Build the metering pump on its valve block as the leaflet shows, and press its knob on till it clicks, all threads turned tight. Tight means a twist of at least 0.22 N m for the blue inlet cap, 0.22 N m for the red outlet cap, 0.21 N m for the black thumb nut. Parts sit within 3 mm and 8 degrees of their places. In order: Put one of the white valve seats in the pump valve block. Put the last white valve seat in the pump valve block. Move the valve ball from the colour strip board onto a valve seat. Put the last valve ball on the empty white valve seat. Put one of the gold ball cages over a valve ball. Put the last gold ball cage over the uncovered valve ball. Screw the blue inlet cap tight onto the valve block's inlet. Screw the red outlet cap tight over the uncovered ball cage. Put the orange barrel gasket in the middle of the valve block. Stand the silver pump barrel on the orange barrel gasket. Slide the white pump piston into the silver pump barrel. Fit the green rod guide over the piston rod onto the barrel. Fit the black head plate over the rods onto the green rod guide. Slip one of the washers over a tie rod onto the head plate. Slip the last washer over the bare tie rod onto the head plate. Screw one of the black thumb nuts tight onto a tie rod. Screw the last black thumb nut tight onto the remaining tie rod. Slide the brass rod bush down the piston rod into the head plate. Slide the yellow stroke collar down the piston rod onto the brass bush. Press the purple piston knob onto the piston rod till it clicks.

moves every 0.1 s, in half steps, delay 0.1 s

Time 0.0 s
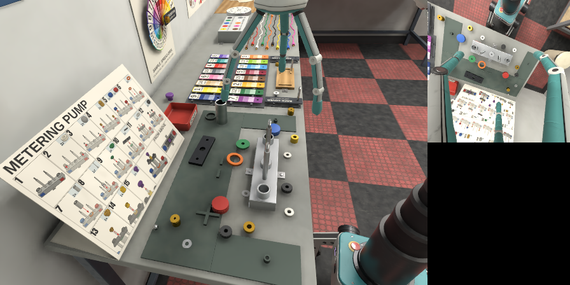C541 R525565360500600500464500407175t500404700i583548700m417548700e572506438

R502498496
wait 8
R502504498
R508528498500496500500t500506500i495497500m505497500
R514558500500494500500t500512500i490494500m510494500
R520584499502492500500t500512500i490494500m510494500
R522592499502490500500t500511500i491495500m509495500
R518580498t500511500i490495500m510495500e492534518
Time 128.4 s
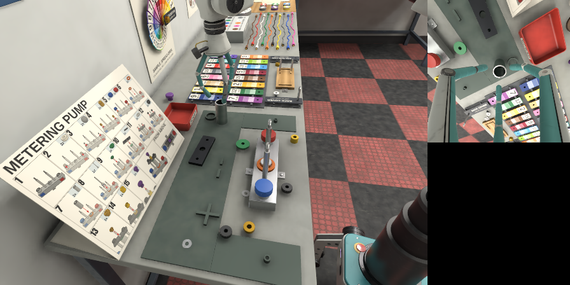C541 R498611433501600500469500595060t500463699i531518699m468519699e585521459

hold
hold
hold
hold
R498518498t500504500i496498500m504497500
R498534498
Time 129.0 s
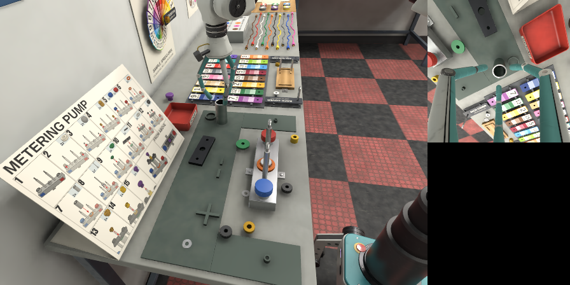C541 R498612434500600500469500595060t500463699i531518699m468519699e585521459

R498540498t500504500i496498500
R498528498t500504500i496498500m504498500
R500514496t500504500i496498500m504498500
Rt500504500i496497500m504498500
Rt500504500i496497500m504498500
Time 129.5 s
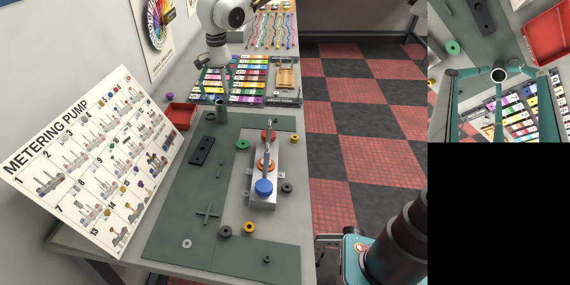C541 R497618434500600500469500595045t500471699i525515699m475515699e584525460

Rt500504500i496498500m504498500
Rt500504500i496498500m504498500
Rt500504500i496498500m500500501
Rt500504501i500501500
Rt500503499i494497498m506496498
Rt500508497i487492495m514492495
Rt500510496i484490494m516491494
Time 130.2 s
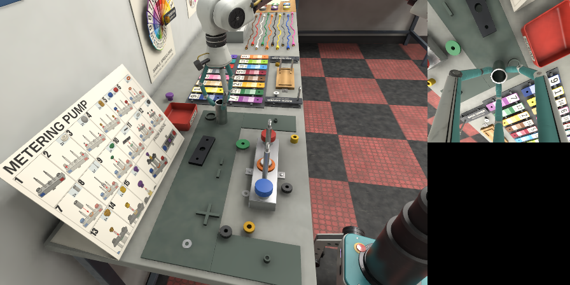C541 R497618434500600500469500595036t500476699i521512699m478513700e584525460

R504488494i484491495m515492495
R506468488t500510497
R513448472e510472496
R523432447t500512497i482490494m517491495e514458492
R534424423t500513496i480489493m519490494e514452488
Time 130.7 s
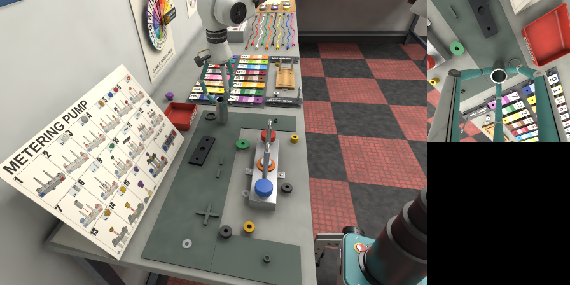C541 R499614432500600500469500595034t500477698i521511699m479512699e584523460

R542422405500500500500t500514496i479488492m521489493e514448484
R545422395e509448478
R549424391e509446474
R549424389
R549424391
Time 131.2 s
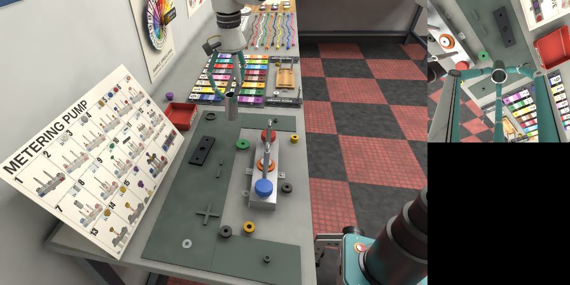C541 R508598410500600500469499595034t500478698i520511699m479512699e587509454

R547424391
R549424391
R549424391
R549424391e505452454
R549428391e503452448
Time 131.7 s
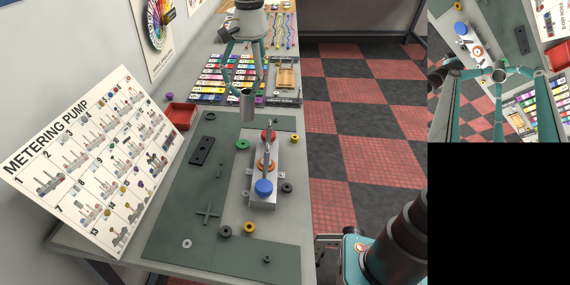C541 R518583388500600500469499595034t500478698i521511699m479512699e588499446

R551434389e503454446
R546468399e495470454
R534522423e485494470
R521568453e478516487
R510588480e476528501
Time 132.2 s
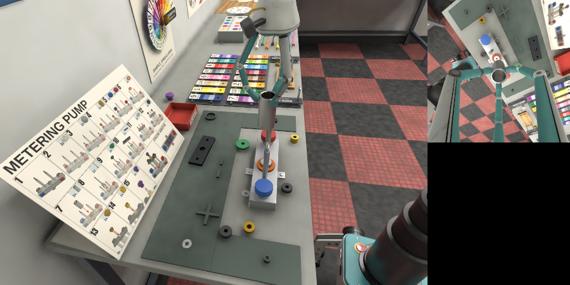C541 R526578370500600501469499595034t500478698i521511699m479512699e588493437

R504578494e480528506
R506558500e486522510
R508538502e492516510
R506522502e496510508
R504512500
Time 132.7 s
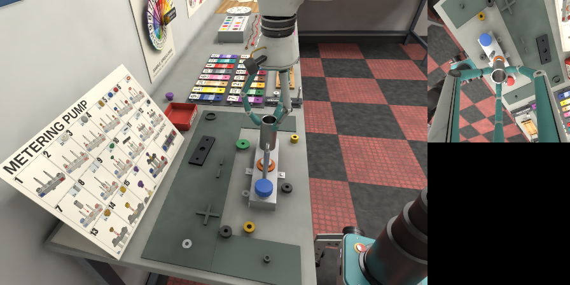C541 R527592369500600500469500595034t500478698i521511699m479512699e584497437

R502506500
hold
Ri478489493m520490494
R502496496
hold
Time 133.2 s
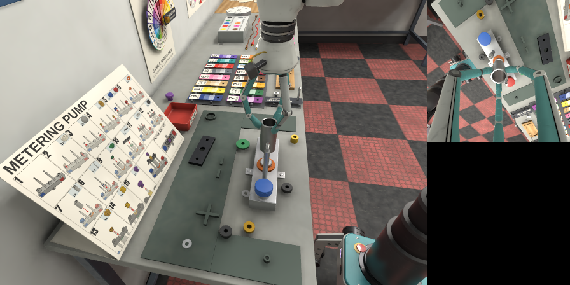C541 R527594370500600500469500595034t500478698i520511699m479512699e584498438

hold
hold
R502516500
R502538500
R502556500
R500556500
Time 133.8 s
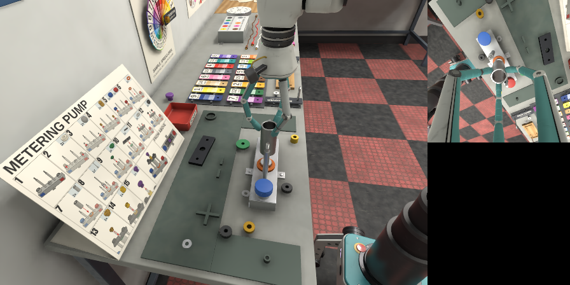C541 R527598370500600500469500595034t500478698i520511699m479512699e583499438

R502548498
R502534496
R502528496
R502522496e494508498
R502514498e498502498
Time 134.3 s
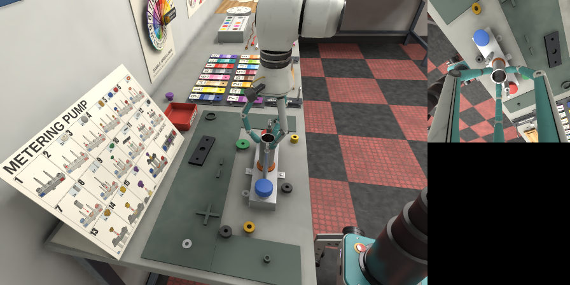C541 R527608370500600500469500595034t500478698i520512699m479512699e580504438

Ri478488492m521490493e500502502
hold
hold
hold
R502498496t500507498i489494496m511495497
R502496496t500501500i500500501m500500501
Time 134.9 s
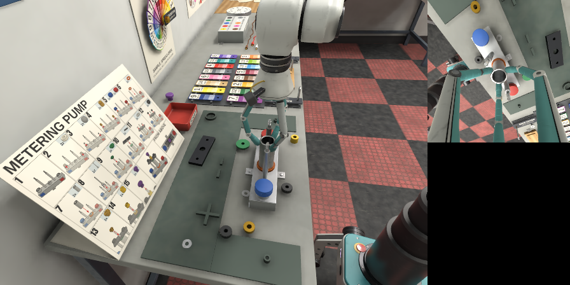C541 R527609370500600500469500595034t500478698i520512699m479513699e579504438

Rt500499500i501500500m499500500
R500492498t500498500i501501500m499501500
R500470498t500498500i501501499m499501499
R502444498t500498500i502501500m498501500
R502420498t500494500i505503500m496502500
R504416498t500495501e524470501
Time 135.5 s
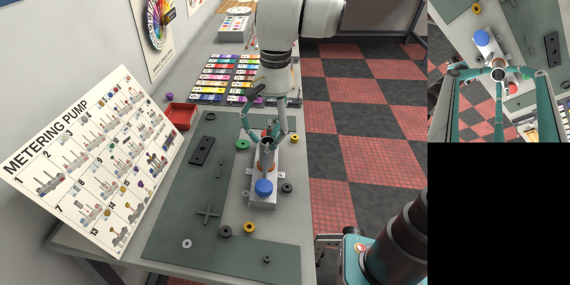C541 R527605370500600500469500595040t500474699i523513699m476514700e580502438

R502436496500500500500
hold
Rt500499500
R500496498
hold
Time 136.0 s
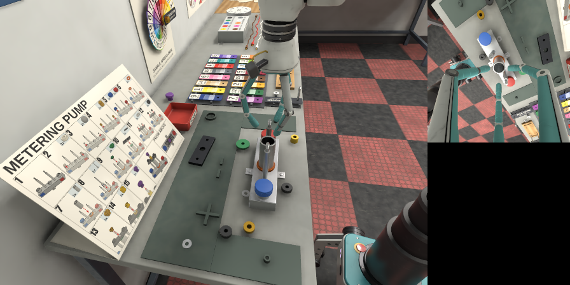C541 R527594370500600500469500595050t500469699i527516699m473516700e584498438

hold
B503500500
B513501500
B527503500
B541505500
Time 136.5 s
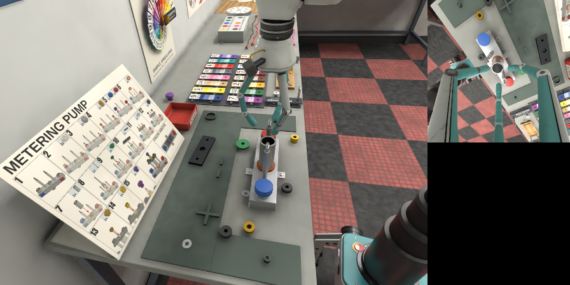C541 R523593371499600500469500595050t500468699i527516699m473516700e579498440

B552506500
B560507500
B565508500
B565508500
B562507500
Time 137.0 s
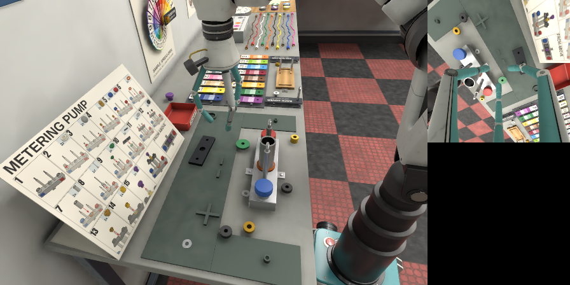C541 R496594378500600500469500595050t500468699i527516699m473516700e556498445

B555506500
B545504500
B531503500
B517502500
hold
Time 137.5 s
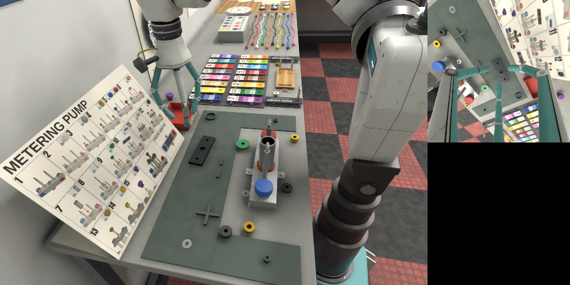C541 R473594384500600500469500595050t500468699i527516699m473516700e532498452

hold
hold
hold
hold
hold
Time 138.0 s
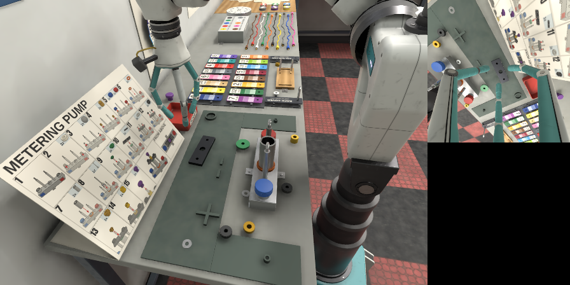C541 R473594384500600500469500595050t500468699i527516699m473516700e530498452

R500498500m501499500
R497498524t500506500i495497500m506496500
R489498552t500512500i490494500m511494500
R484498586t500512500i490494500m511494500
R481498609t500505500i491495500m505497500
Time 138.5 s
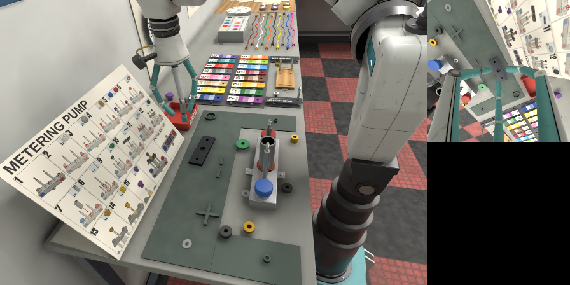C541 R472594391500600500469500595029t500479699i519511699m483510700e532499457

R479498623t500505500i496498500m503498500e538522569
R477498627500496500500t500504499i495498498m506497498e538524567
R469496625500486504500t500514496i485492494m517490493e538528565
R459496619500476506500t500502499i497498499m503498499e529538561
R434498602498468510500t500507498i491494497m509495497e509542542
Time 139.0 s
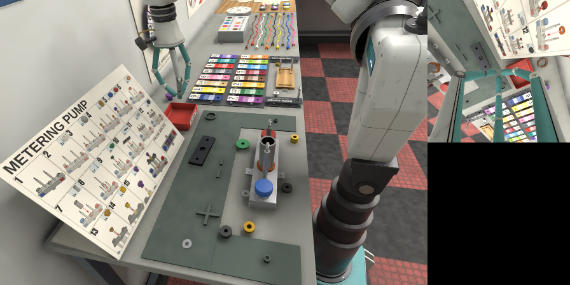C541 R466593416498600499463500593002t500491697i506504696m495502696e540505471

R410498578498464510500t500493503i508504504m491506504e484542516
R389498555498464510500t500495502e460544493
R377496539498462510500e443542473
R375496529498464510500
R377498527498464512500
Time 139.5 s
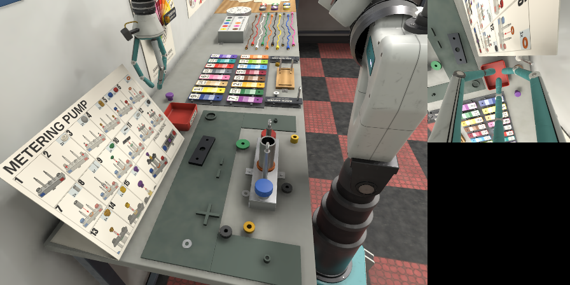C541 R446593429494600496442500582019t500484699i514507700m487508700e535511471

R389498525498468512500
R405500522498472510500
R438510516500482506500
R468522511500490504500
R492524506
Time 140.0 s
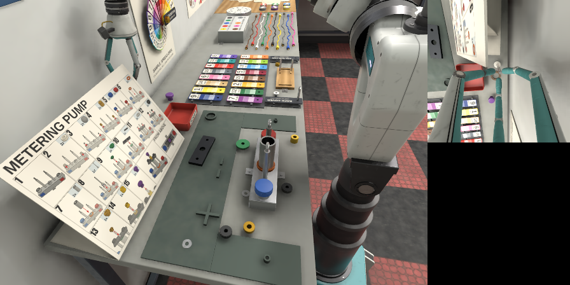C541 R426594434489599492427498569019t500484699i514507700m486508700e523521463

R500516502
R502506500
hold
hold
hold
R502518498e496506498
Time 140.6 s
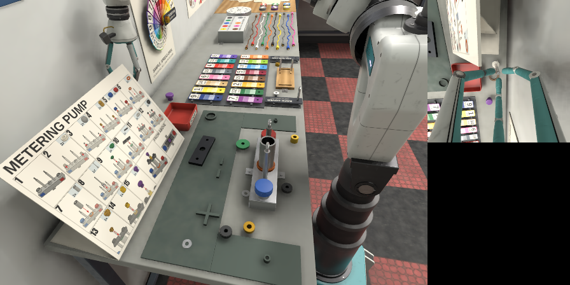C541 R425597435488599492427497568019t500484699i514507700m486508700e523523464

R500534498
R502540498
R500530498
hold
hold
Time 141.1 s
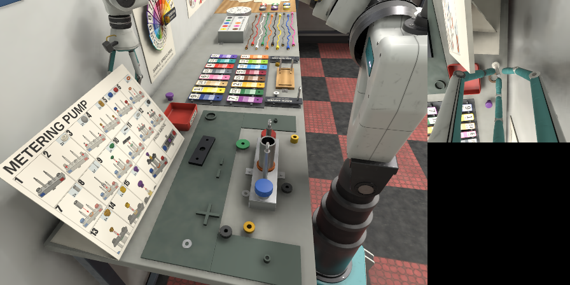C541 R425603435488599492427497568019t500484699i514507700m486508700e522525464

R502500496
hold
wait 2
Rt500504500i495497500m504497500
hold
Rt500504500i494497500m505497500
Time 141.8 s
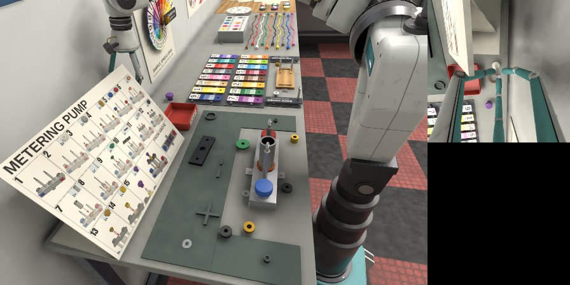C541 R425604435488599492427497568012t500487699i510505700m489506700e522525464

Rt500504500i495497500m505497500
Rt500504501i494497500m505497500
Rt500501500i499500499m501500499
Rt500504498i492496496m508496496
Rt500510495i485492493m514492493
Rt500514494i481489491m519489491
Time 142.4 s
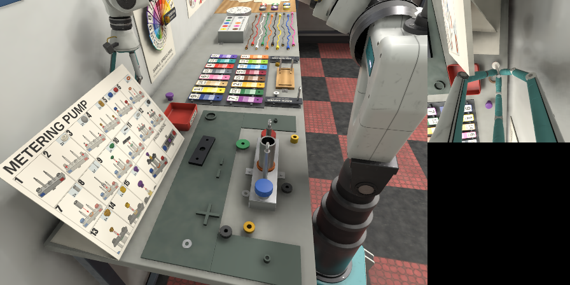C541 R425604435488599492427497568006t500490699i508504700m492505699e522525464

Rt500513495m518490492
hold
hold
hold
R502496498
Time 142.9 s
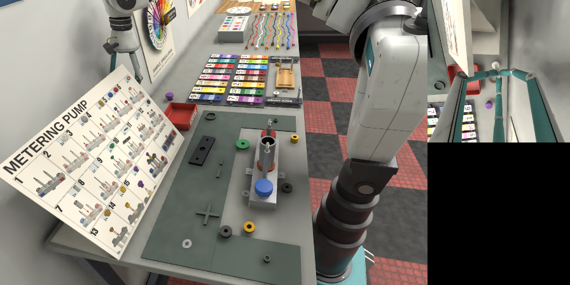C541 R425604435488599492427497568005t500491699i507504699m492505699e522525464

hold
hold
R502468498
R502438498
R502412498
R504410496e502466482
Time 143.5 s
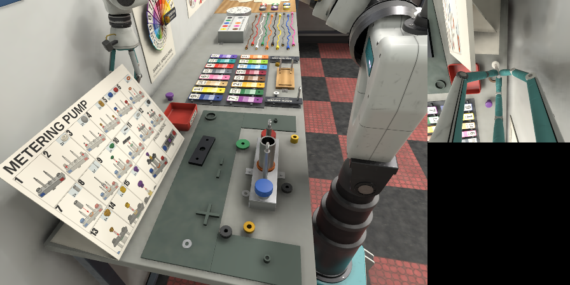C541 R425599435488599492427497568005t500491699i507504699m492505699e523522463

R502434496
R502462496
hold
hold
hold
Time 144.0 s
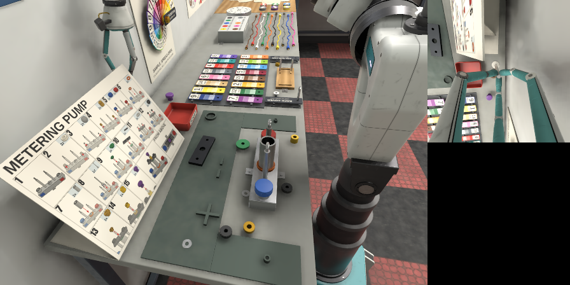C541 R425589435488599492427497568005t500491699i507504699m492505699e523519462

Ri482490492m517488493
B497497500
B487489500
B475479500
B467472501
